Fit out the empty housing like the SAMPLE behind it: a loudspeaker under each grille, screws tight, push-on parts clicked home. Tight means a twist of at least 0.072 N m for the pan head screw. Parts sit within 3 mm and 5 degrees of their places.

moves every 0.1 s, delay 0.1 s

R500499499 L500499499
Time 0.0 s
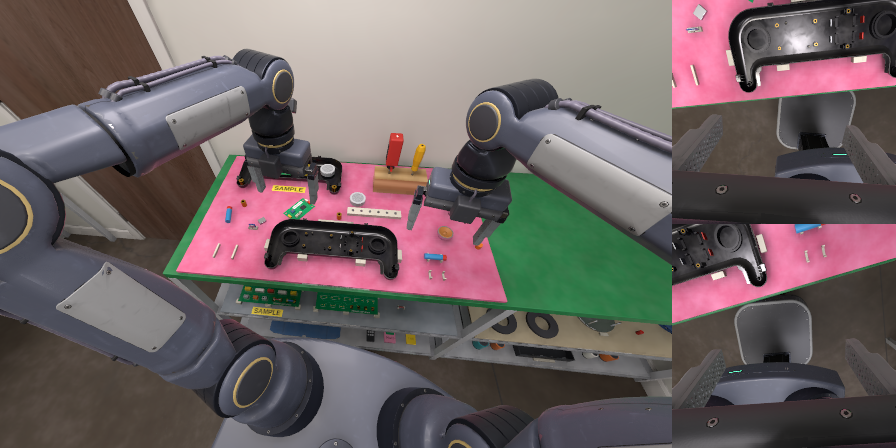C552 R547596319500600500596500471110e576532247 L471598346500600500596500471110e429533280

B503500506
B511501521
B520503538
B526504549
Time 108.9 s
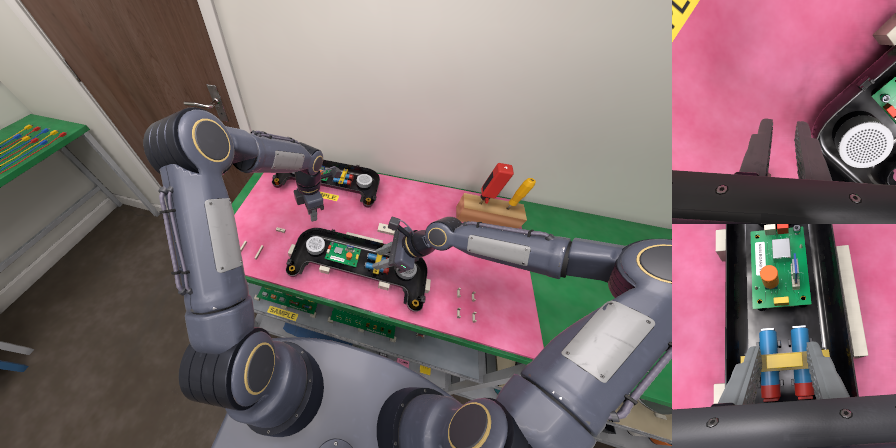C552 R527666344445582517529500596038e611582288 L478661382500600500537500407020e443556329

R500495499
R500487499
R503485502499502497491
R508490507497506493500
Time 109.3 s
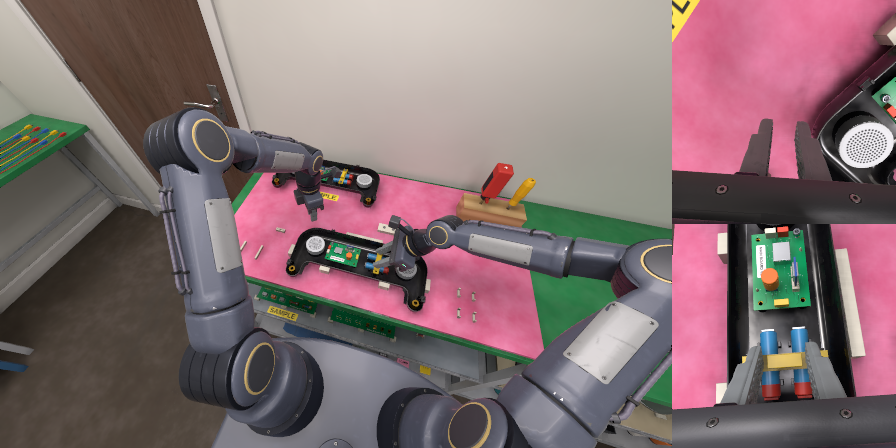C552 R527663344445582517529500596038e611581287 L478661382500600500537500407020e443556329

R516493515496510489491
R525495522495511487500
R531496527494512487500
R532499528494513487500
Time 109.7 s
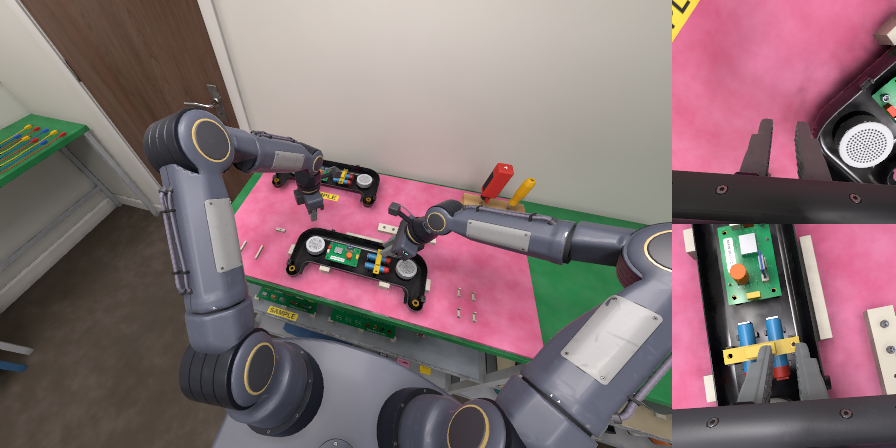C552 R534660351460590518541500591020e605571289 L478661382500600500537500407020e444556329

R531501527493513487500
R531504527492512487500
R531508526492512487500e482511522
R529511524492512488500
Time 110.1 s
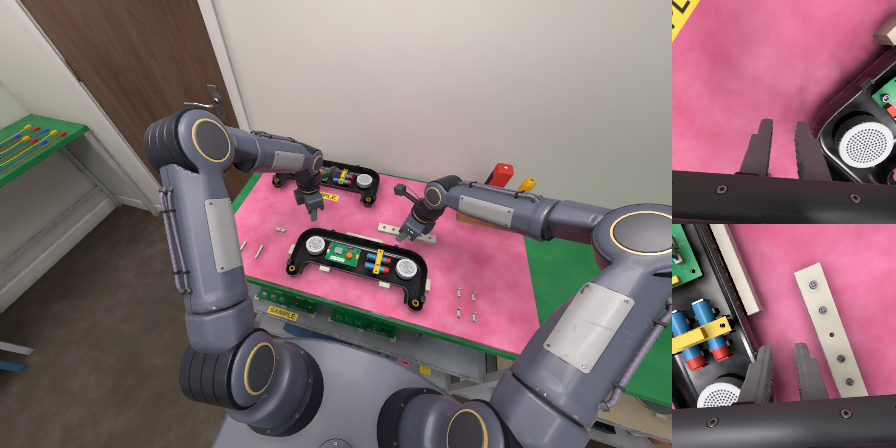C552 R548661363480597513558501582020e596570295 L478661382500600500537500407020e444555329

R523512518492511489500
R516511511492510491500
R509507505495507494500
R504503501498503497500
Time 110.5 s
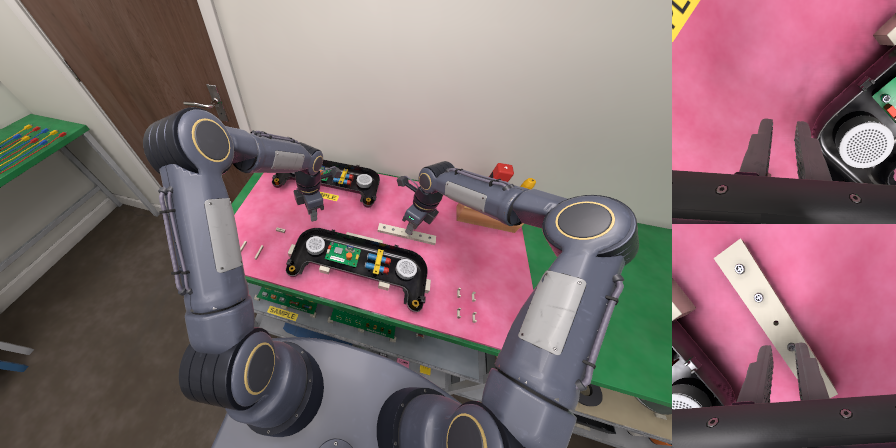C552 R558666371497600502571500571020e589576304 L478661382500600500537500407020e444555329

hold
hold
R500504499
R501509499
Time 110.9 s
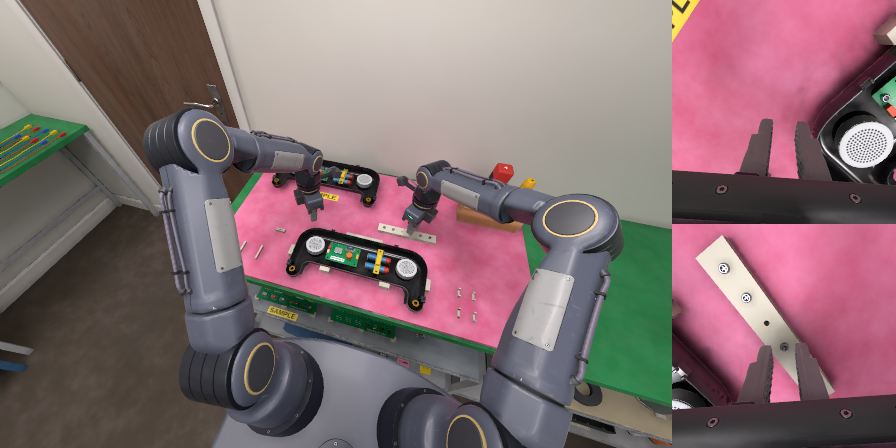C552 R559667372500600500572500569020e587577305 L478661382500600500537500407020e443555329

R501509499
R500505499
R499504499
R500503499
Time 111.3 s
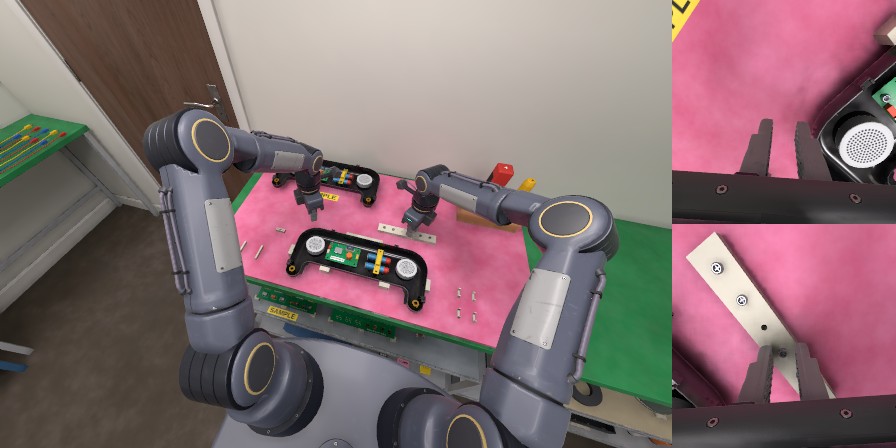C552 R559670372500600500572500569020e587578306 L478661382500600500537500407020e443555329

R500502499
hold
hold
R500499499500501500487
hold
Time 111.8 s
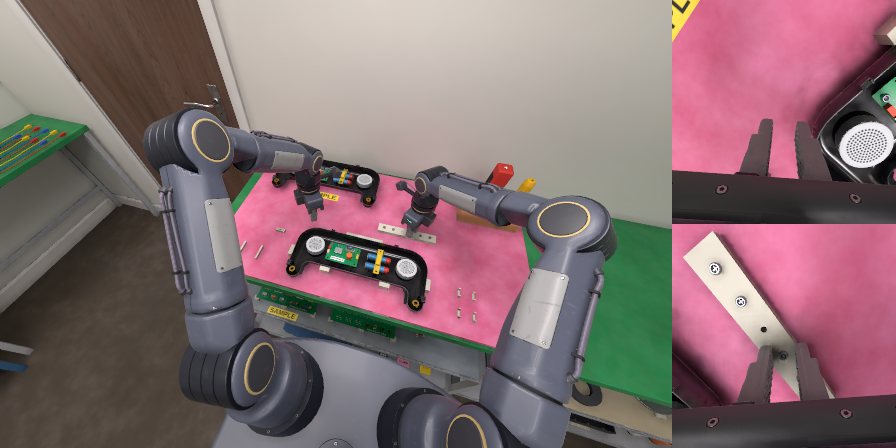C552 R559671372500600500572500569020e587579306 L478661382500600500537500407020e443555329

R500499499500500500500
hold
hold
hold
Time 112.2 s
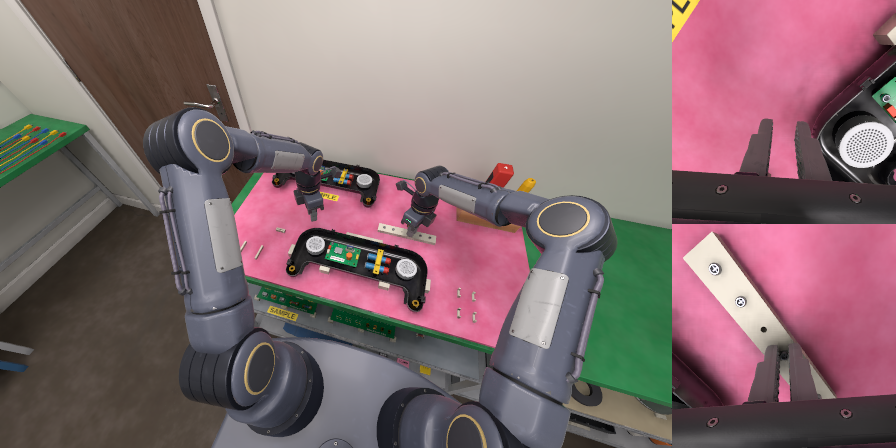C552 R559671372500600500573500569008e587579306 L478661382500600500537500407020e443555329

R500495499
R500487499
R496483496500502500500
R490485492500505500500
R482486486500510500500
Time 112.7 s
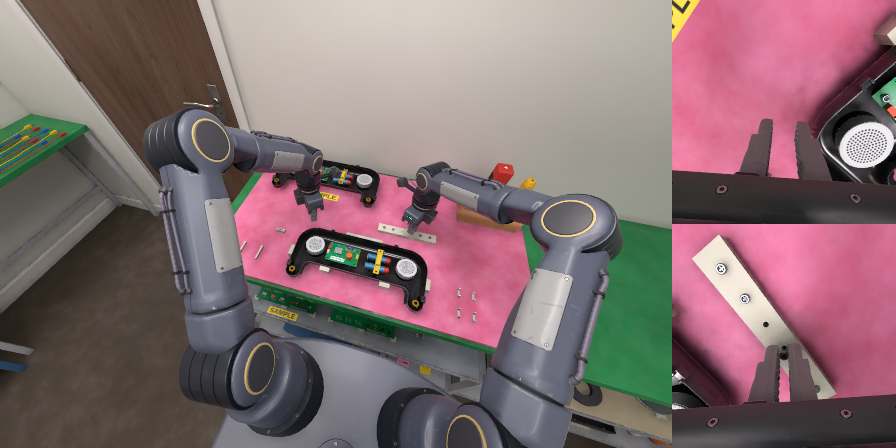C552 R559667371500600500574500568008e587576305 L478661382500600500537500407020e443555329

R472486479500515500500
R466487475500518500500
R463488473500520500500e486482495
R465493475500519500500
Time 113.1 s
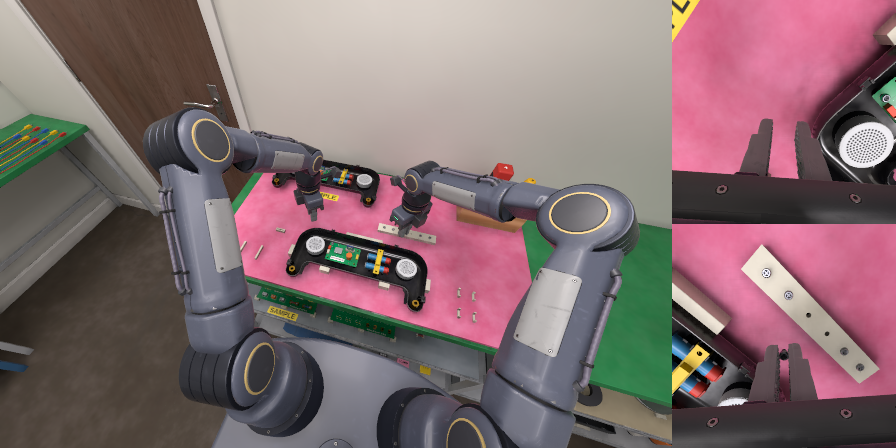C552 R547661363500600500586500551008e582568302 L478661382500600500537500407020e443555329

R467498476500517500500
R474505480500514500500
R483512487500510500500
R490512492499506501500
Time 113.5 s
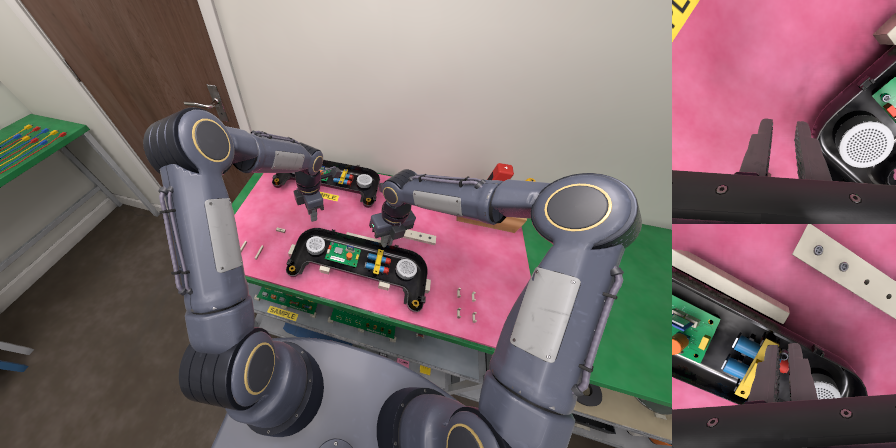C552 R534661354500600501596499528008e576562301 L478661382500600500537500407020e444556329

hold
R500501499500501500500
R501499499
hold
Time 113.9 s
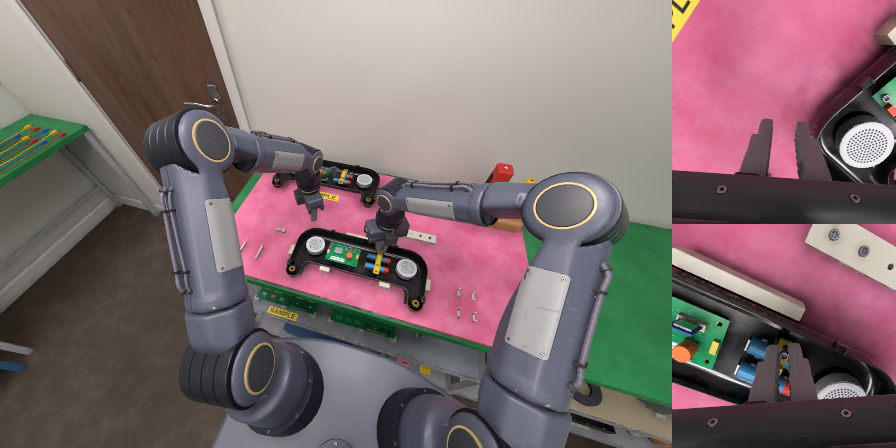C552 R531664352500600500597500522008e574563302 L478661382500600500537500407020e444556329

R501500499
R501502500
R501503500
R501502500
